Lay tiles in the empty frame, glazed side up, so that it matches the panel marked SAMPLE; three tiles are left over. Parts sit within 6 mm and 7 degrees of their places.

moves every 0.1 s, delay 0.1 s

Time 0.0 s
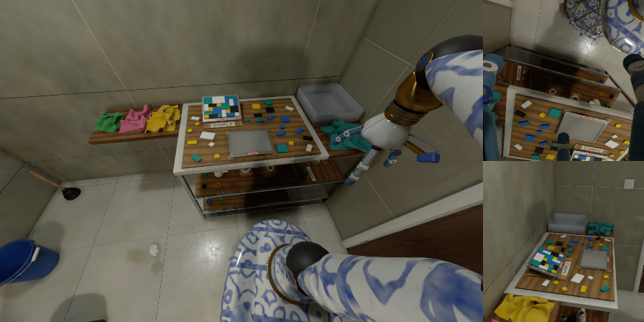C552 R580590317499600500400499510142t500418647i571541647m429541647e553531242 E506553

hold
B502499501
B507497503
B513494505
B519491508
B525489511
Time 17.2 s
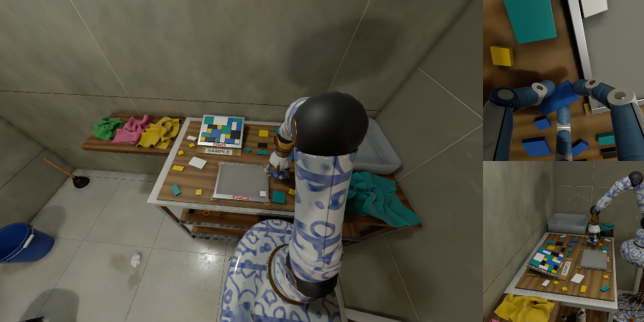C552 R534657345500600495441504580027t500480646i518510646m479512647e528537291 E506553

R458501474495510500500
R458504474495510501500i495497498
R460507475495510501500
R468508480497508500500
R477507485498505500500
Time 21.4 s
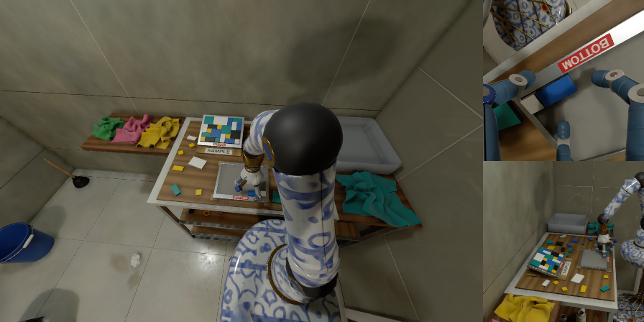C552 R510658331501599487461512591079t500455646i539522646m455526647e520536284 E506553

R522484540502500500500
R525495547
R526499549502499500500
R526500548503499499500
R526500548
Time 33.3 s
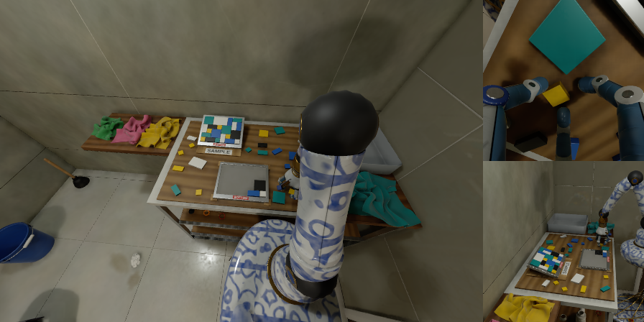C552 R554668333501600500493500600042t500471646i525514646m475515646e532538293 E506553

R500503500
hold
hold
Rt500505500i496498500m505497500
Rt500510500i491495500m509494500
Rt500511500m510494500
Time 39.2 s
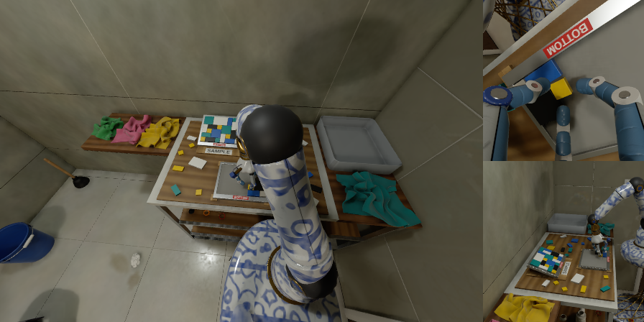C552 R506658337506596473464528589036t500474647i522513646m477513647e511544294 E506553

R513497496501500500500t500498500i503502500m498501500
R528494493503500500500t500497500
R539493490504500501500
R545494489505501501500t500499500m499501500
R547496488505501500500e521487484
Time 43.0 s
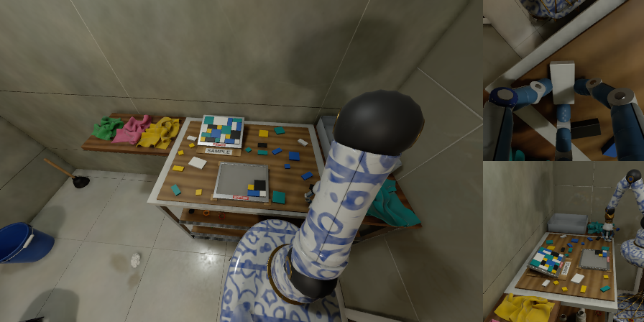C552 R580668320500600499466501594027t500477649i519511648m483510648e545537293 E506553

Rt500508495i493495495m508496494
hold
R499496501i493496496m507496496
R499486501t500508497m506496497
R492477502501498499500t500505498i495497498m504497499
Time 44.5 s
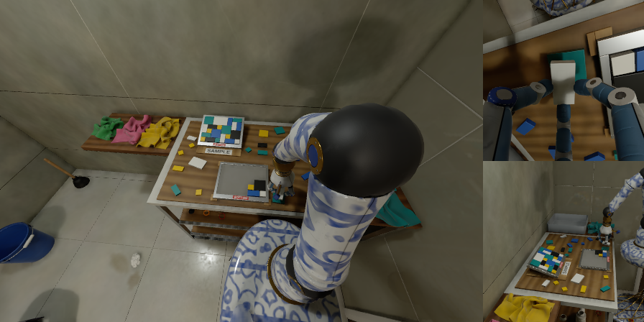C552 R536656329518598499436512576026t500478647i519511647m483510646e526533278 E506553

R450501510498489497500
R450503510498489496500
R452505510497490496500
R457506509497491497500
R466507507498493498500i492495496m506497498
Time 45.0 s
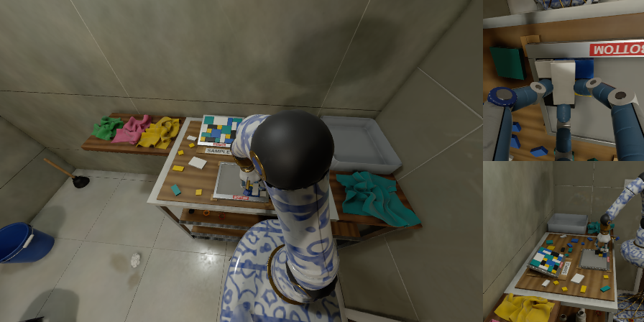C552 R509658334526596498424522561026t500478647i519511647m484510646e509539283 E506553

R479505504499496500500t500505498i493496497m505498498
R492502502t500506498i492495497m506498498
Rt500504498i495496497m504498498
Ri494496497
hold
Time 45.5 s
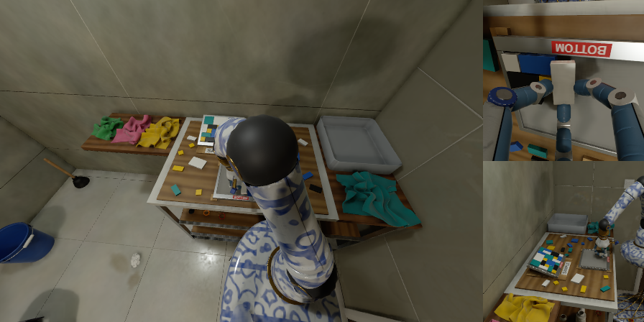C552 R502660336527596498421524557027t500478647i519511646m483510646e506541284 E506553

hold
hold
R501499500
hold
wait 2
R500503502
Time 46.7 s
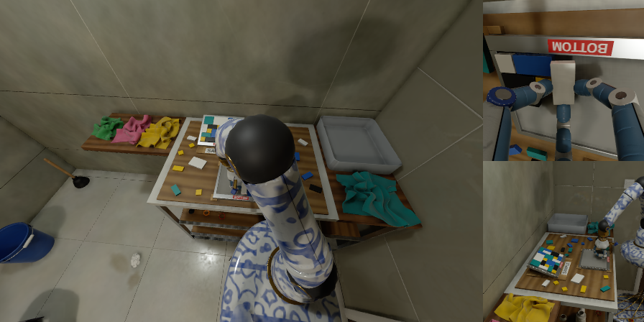C552 R502663337526597499422522559027t500478647i519511646m483510646e505542286 E506553

R501502500
R501501500
hold
hold
Rt500504499i494495497m505499498
hold
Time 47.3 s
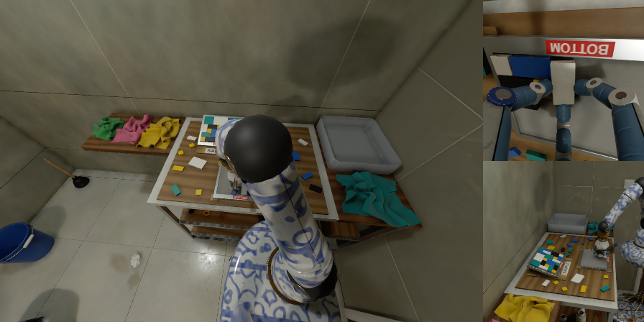C552 R502664337526597499422522559027t500478647i519511646m483510646e505543286 E506553

hold
hold
R499499501
hold
hold
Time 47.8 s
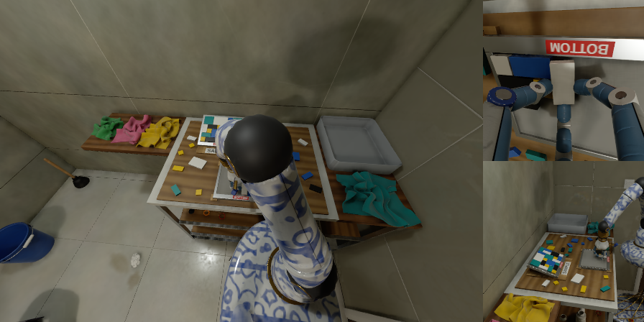C552 R502663337526597499422521559027t500477647i519511646m483510646e505543286 E506553

hold
Rt500502500i497498499m502499500
Rt500501500i499500500m501500500
Rt500499500i501500500m499501500
Rt500498500i501501500m499501500
Rt500497499i502501499m498501499
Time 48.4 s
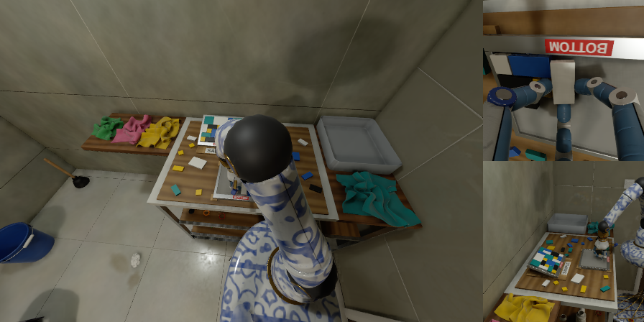C552 R502663337526597499422522559030t500476647i520512647m482511647e505543286 E506553

Ri502501500m497501500
Rm496502500
hold
R500497500
R500493500
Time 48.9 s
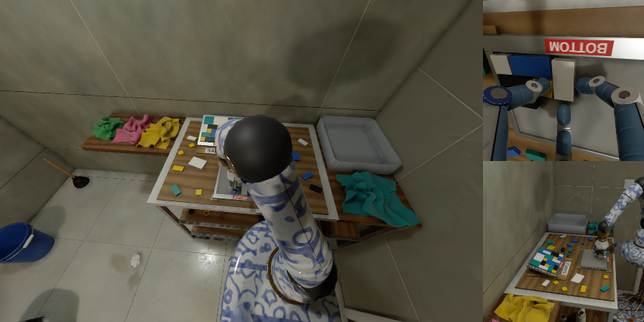C552 R502663337526597499422522559035t500474646i522513647m479513646e505542286 E506553

R500489499m499500500
R500487500
R501489500
hold
hold
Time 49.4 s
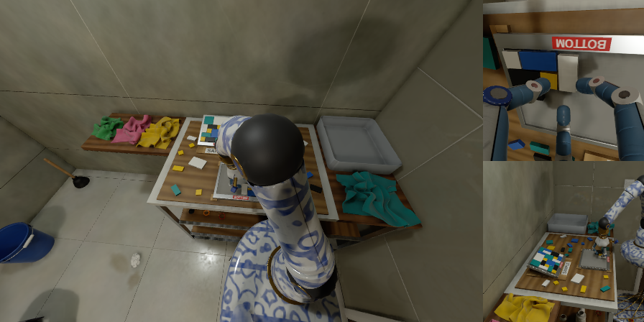C552 R502658337526597499422521559036t500474646i522513647m478513646e508540284 E506553

hold
hold
R501500501495501504500
R502500502490502508500
R503500503489502510500
R503499502489501511500
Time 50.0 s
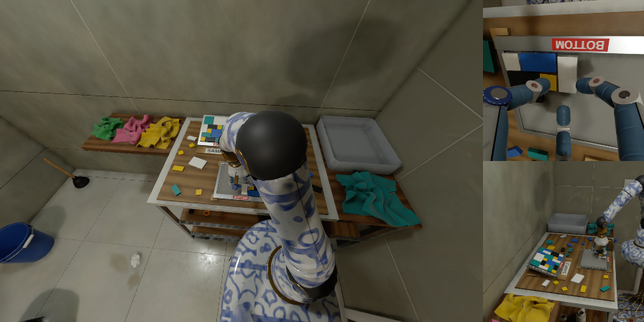C552 R502658337518598489421521558036t500474646i522513647m478513646e511541289 E506553

R502499502488501511500
R502501503488502511500e506508519
R502503503490502510500
R503504502492501508500
R503506502495500505500
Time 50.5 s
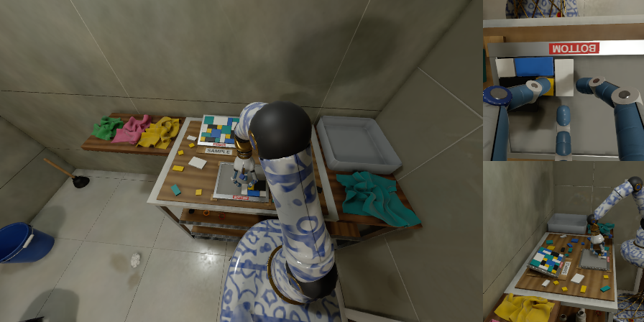C552 R502658338499595469419517556036t500474646i522513647m478513646e515545299 E506553

R501509500
R500509500
R500507500
R500504499
R500501497
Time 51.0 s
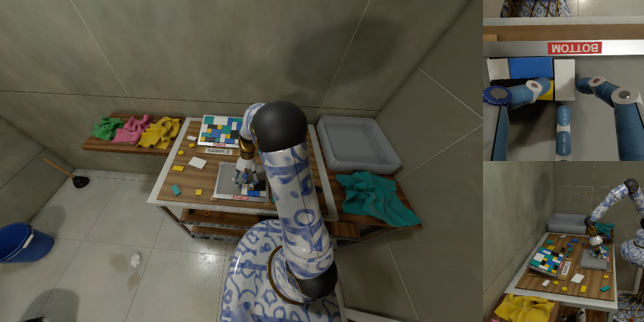C552 R503662338496594466419517556036t500474646i522513647m478513646e515547302 E506553

R500500496
R500500497
R499499497
R499499497
hold
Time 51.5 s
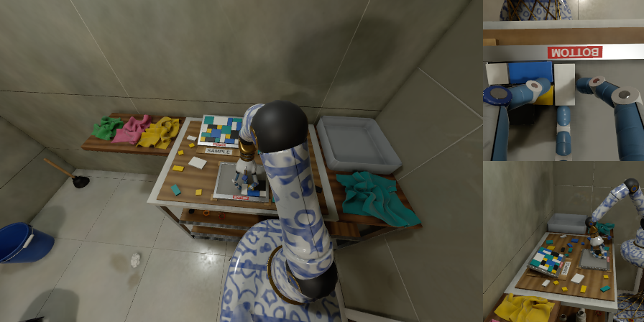C552 R502662336496594466419517556036t500474646i522513647m478513647e515546301 E506553

hold
R501495501
R501489501
R500487501
R500488500
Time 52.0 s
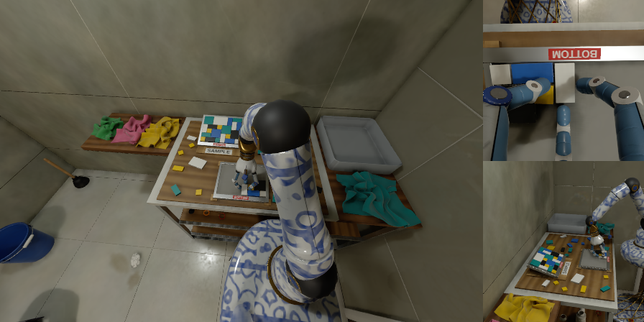C552 R503659336496594466419517556036t500474646i522513647m478513647e516544299 E506553

R500493500
hold
hold
hold
hold
R502496516502498500500t500497500i503502500m497502500
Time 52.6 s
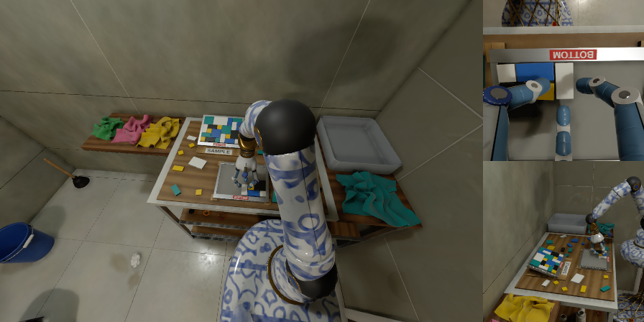C552 R503657336496594466419517556036t500474646i522513647m478513647e516544298 E506553

R503493533505496500500
R504493543508495501500
R504494549509494501500
R505497552509493500500
R505499553510493500500
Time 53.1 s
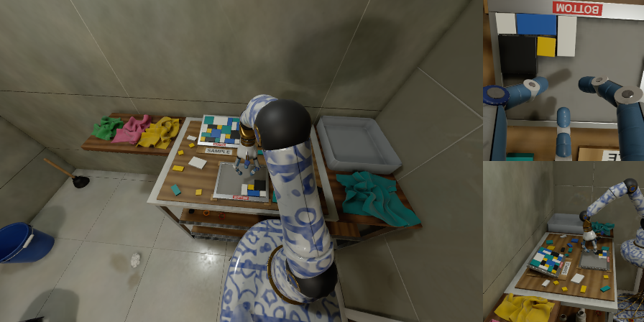C552 R504654354497597475415511551042t500471646i525514647m475515647e516547304 E506553

R505501552510493500500e497517519
R505503552510493500500e497520521
R504509551510493500500e499523522
R504514548510493500500
R503516539508495500500
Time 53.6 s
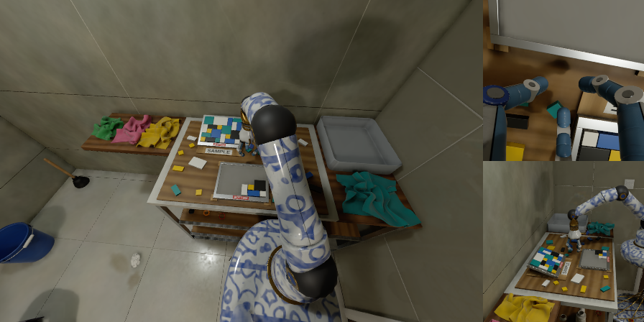C552 R507657386500600493408502539043t500471646i525515647m475515647e516562318 E506553

R503514528506496500500
R501508515
R500503504
hold
hold
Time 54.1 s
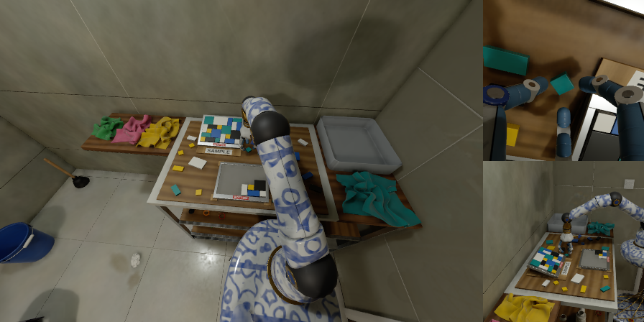C552 R507662397500600499406500534043t500471646i525515647m475515647e516567323 E506553

hold
hold
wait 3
R499505499
R499510499
R500512500
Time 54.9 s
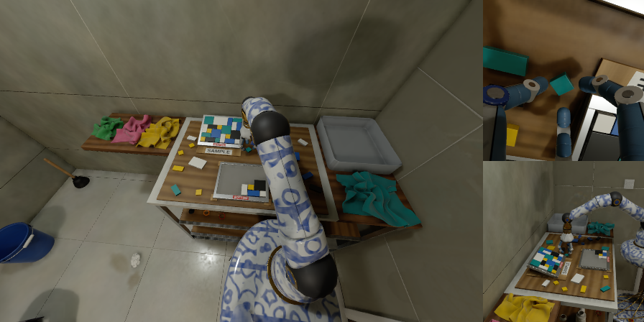C552 R507663396500600500406500534043t500471646i525515647m475515647e516568323 E506553

R500512500
R500510500
R500507500
hold
hold
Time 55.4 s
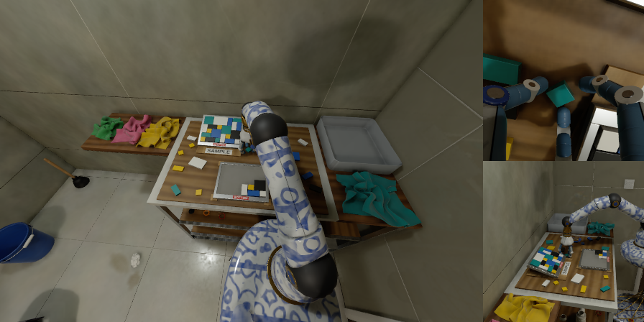C552 R507668396500600500406500534043t500471646i525514646m474515647e516570324 E506553

hold
Rt500505500i496497500m505497500
Rt500511500i491495500m510494500
Rt500512500i490494500m510494500
Rt500511500i489494500m510494500
Rt500501499i498499499m503498499
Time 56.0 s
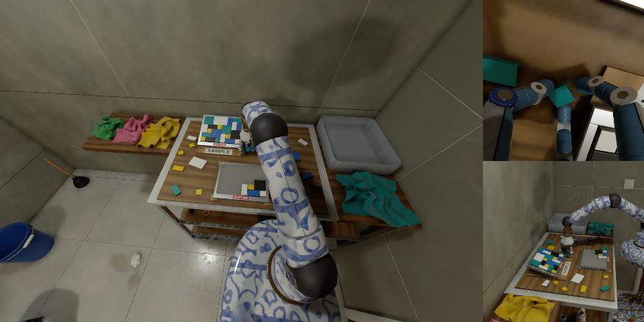C552 R507668396499600500406500534026t500479648i518510647m481513648e516569324 E506553

Rt500503497i498499497m505494496
R500497499
R500488499500501499500m504494497
R499477492501504499500m503494498
R496471481501510498500
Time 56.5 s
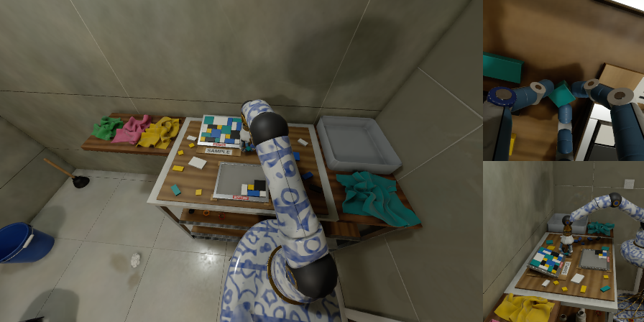C552 R507663395501600501407500537025t500478646i516509644m483512646e516566321 E506553

R492475468502514497500
R490487458502515496500
R489496452502516496500e483473463
R488499450502516497500e484477463
R488499450502516497500
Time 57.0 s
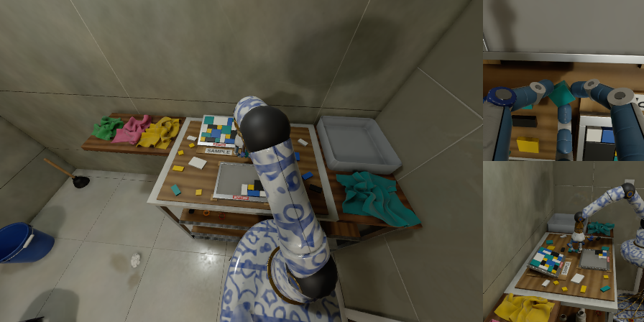C552 R502657372507600505421503562025t500478646i516509644m482512646e509550302 E506553

R489500451502516497500m502494498
R488500450503516497500
R488500451503516497500
R488502451503516497500
R489505452503516497500
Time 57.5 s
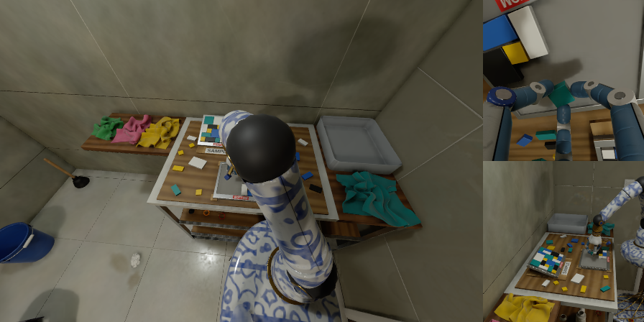C552 R496657345514599508444501583026t500478646i516509644m481511647e505541282 E506553

R490506457503514497500
R492506467502510498500e493497479
R495505479500506499500e494499487
hold
hold
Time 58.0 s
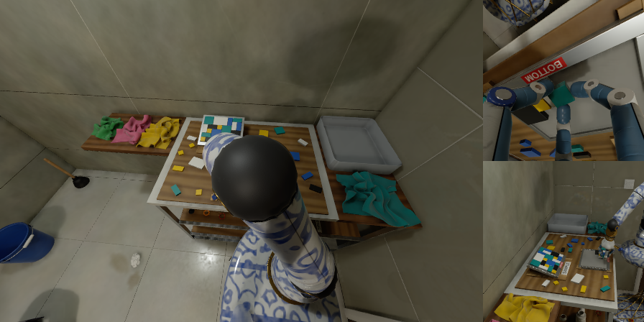C552 R493659330519598509458500591026t500478646i516509644m481511647e503539273 E506553

hold
R500500500
hold
R500503500498500500500
R500507500497500500500
R500508501497500499500
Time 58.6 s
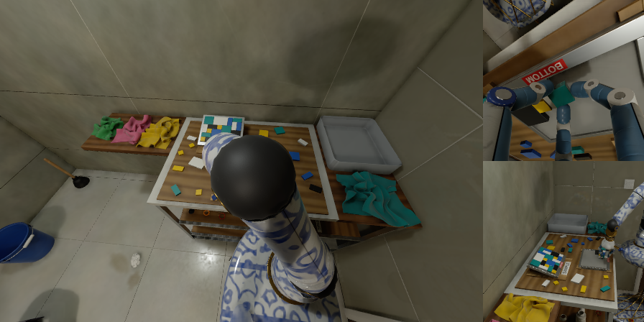C552 R493661330519598507458502591026t500478646i516509644m481511647e501540275 E506553

R500507500498500499500
R500506500
R500504500
R500502499
R501501499
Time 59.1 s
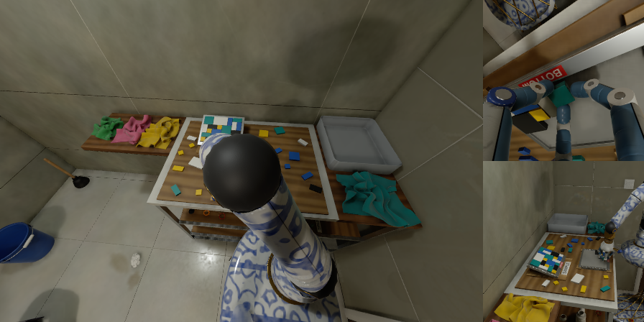C552 R493664330520598504458504591026t500478646i516509644m481511647e499542276 E506553

hold
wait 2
Rt500502499m502497499
Rt500501500m501500500
Rt500499500i501501500m499500500
Rt500498500i502501500m498501500
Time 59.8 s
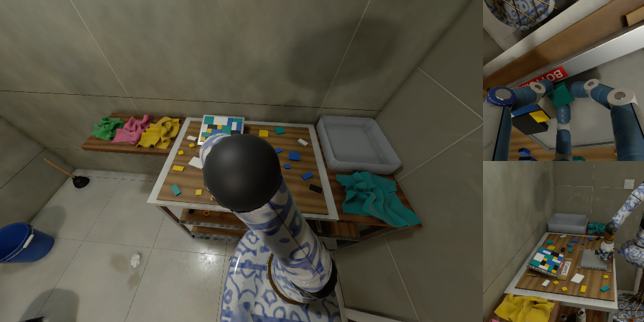C552 R493664330520598504458504591026t500478647i516509644m480512647e499542276 E506553

Rt500497500i503502500m497501500
Rt500497500m497501500
Rt500496500i505503501m496502500
Rt500496500i506503502
hold
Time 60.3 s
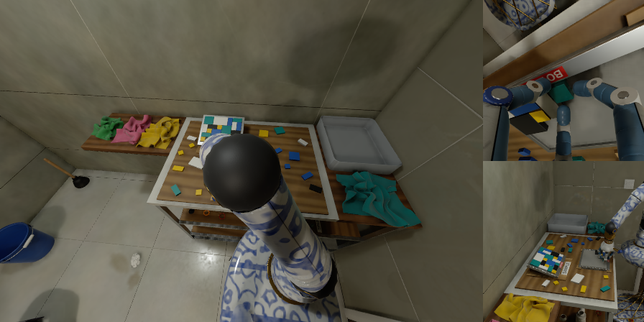C552 R493664330520598504458504591035t500473647i520512644m476514647e499542276 E506553

Ri504502502
hold
hold
R500495500
R501485500i501501500
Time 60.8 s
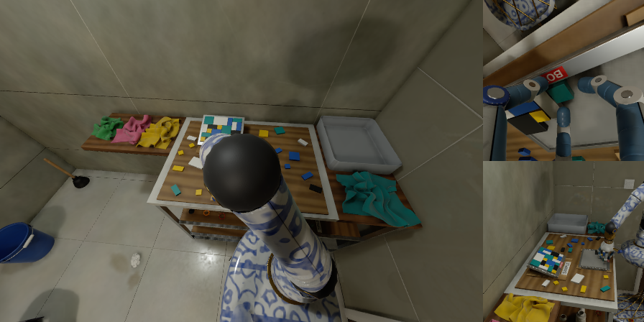C552 R493663330520598504458504591041t500471647i524514647m475515647e500541276 E506553

R509476502500502501500
R523472506500505502500
R536478510500507503500
R546489513500507503500
R550497515501507502500
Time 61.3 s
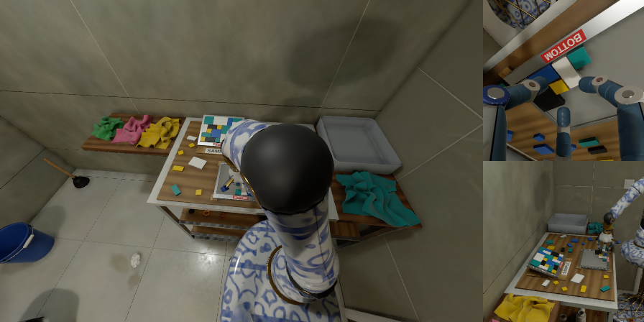C552 R508652334515599503466502594042t500471647i525515647m475515647e514535275 E506553

R551500515501507502500
R552500514500507503500
R551500514500507503500e510501513
R551500514500507502500
R550500514500507502500
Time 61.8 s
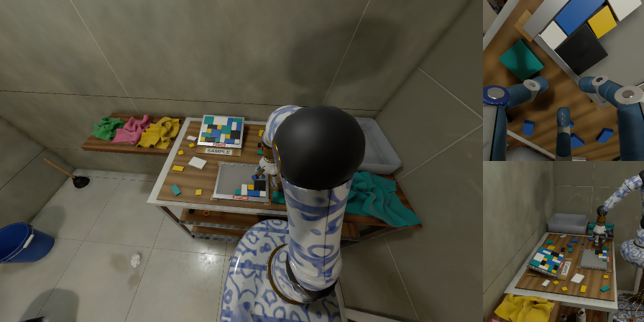C552 R536652342509600502479500598042t500471647i525515647m475515647e522535282 E506553

R551499515501507502500
R552499515501507502500
R550501514500507502500
R550503514500507502500
R549508514500507502500
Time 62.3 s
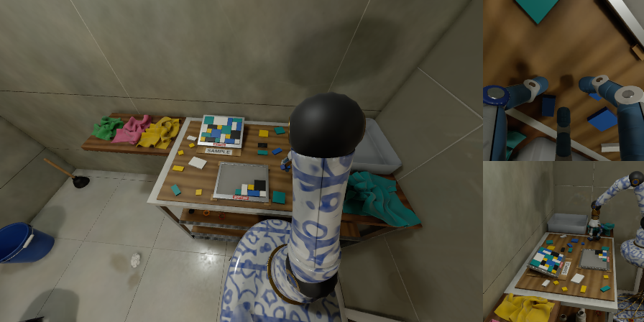C552 R563653351504600501493500600042t500471647i525515646m475515647e530539295 E506553

R547515512500507503500
R540519511500506502500e517519531
R530518508501504501500e513517524
R518513505501503500500
R507506502
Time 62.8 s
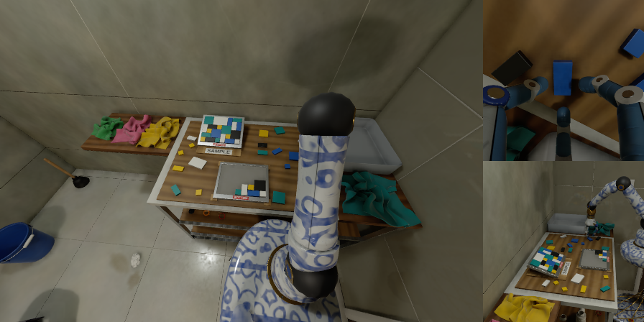C552 R582661356500600500502500600042t500471647i525515646m475515647e538547308 E506553

R501501500500500500500
hold
hold
R499504500
R498509499
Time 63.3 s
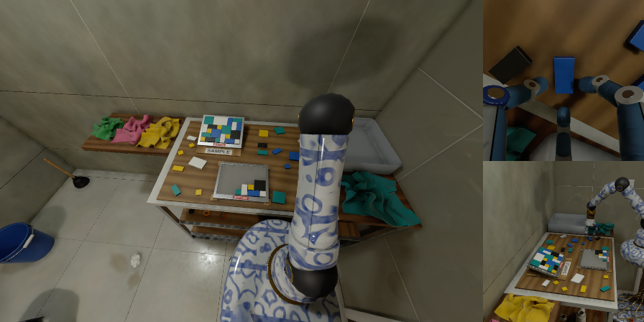C552 R582662356500600500503500600042t500471647i525515646m475515647e539548310 E506553

R499511499
R500511499
R500509499
R499507499
hold
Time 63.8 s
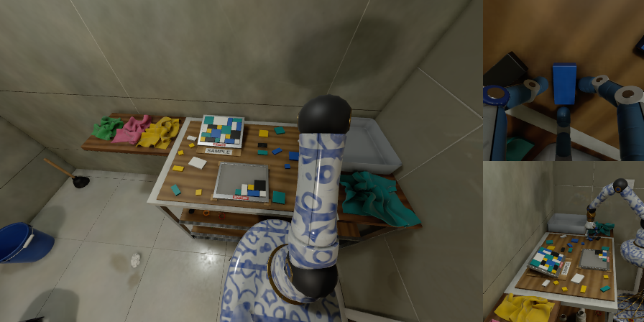C552 R582668356500600500503500600042t500471647i525515646m475515647e540551313 E506553

R500501500
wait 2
Rt500503500i498499500m503498500
Rt500508500i493496500m508495500
Rt500512500i490494500m511494500
Rt500512500i490494500m511494500
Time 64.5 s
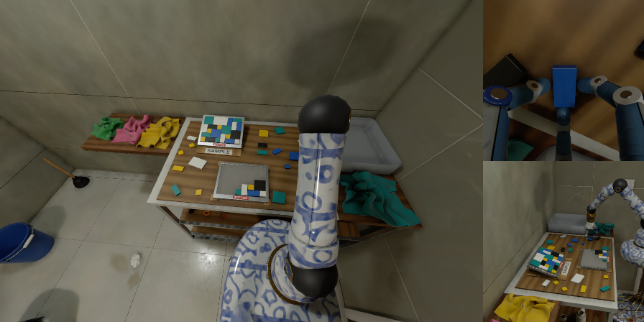C552 R582668356500600500503500600034t500476647i522513647m479512647e540551313 E506553

Rt500507500i497498500m507496499
Rt500503497i495497496m506496496
R500500500t500505496i492495495m508495494
R499490500500499500500
R497478500500497499500t500503498i495496498m503498498
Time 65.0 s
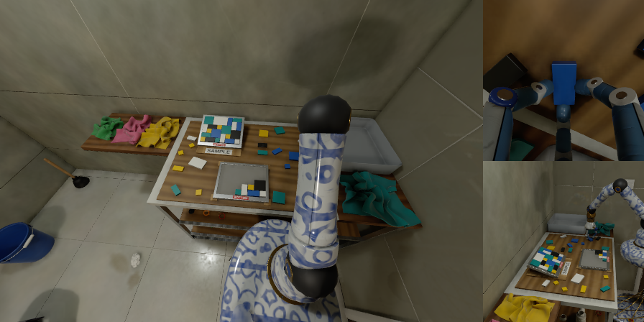C552 R582666356500600500502500600027t500479647i520512646m483510646e539550312 E506553

R486474500500491499500m503499499
R475475500500484498500t500504498
R467483500499481497500
R462494500498481497500m504498499
R459499501498481498500i494496497
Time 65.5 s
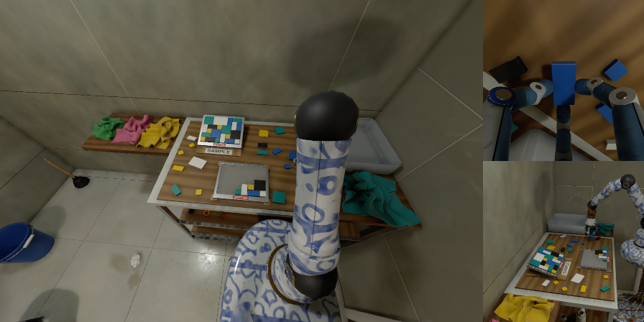C552 R568656356505600500474501597028t500478646i520512647m482510646e532542302 E506553

R459500500498482498500
R459500500498482498500i494495497m505498498
R458500500498481498500t500505498e482498491
R459500500498481498500e482499493
R460502500498482498500e484500494
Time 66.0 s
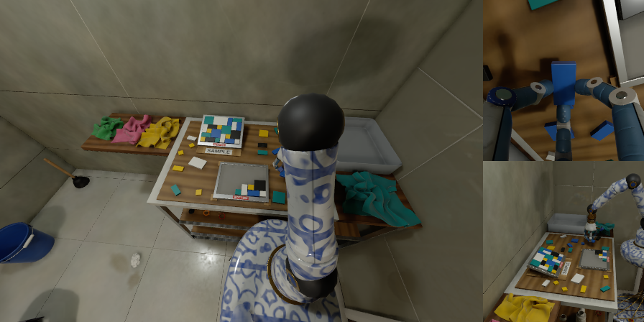C552 R545656355509600499442506581027t500478646i520511646m483510646e523541296 E506553

R459504500498482498500
R460506500498482498500m505497498
R465508500498484498500i493495497
R472508500498488499500
R484505500499493500500
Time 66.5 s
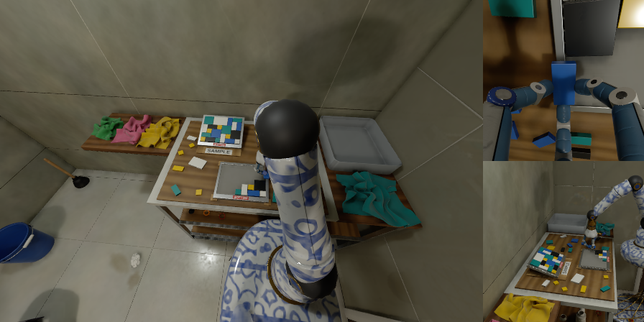C552 R525660355514599499420512559027t500478646i520511646m483510646e515543296 E506553

R495501500
hold
hold
R501503501500501501500
R501506503
